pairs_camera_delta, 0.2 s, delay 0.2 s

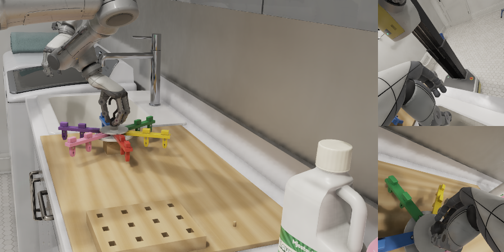R -235 -22 1463, -4 95 30, 95 13 -29, 24, tips 15 30 134, 26 71 135, 6 69 136, -11 65 132. L -517 -207 1790, -4 95 29, 37 -26 89, 38, tips 14 -23 134, 26 -77 136, 7 -77 136, -11 -43 71. Base. Camera 541, 4 -95 -30

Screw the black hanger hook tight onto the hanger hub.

R: position x=+1 y=+0 z=+0 rotation rx=+2.1 ry=-43.9 rz=-13.8 grip=+24 thumb thumb_x=-2 thumb_y=-11 thumb_z=+0 index index_x=-1 index_y=+12 index_z=+0 middle middle_x=+0 middle_y=+14 middle_z=-1 ring ring_x=+0 ring_y=+17 ring_z=+0 | L: position x=+0 y=+0 z=+0 grip=-1 thumb thumb_x=+0 thumb_y=+0 thumb_z=+0 index index_x=+0 index_y=+0 index_z=+0 middle middle_x=+0 middle_y=+1 middle_z=+0 ring ring_x=+0 ring_y=+0 ring_z=+0 | base forward=+0 left=+0 turn_left=+0.0
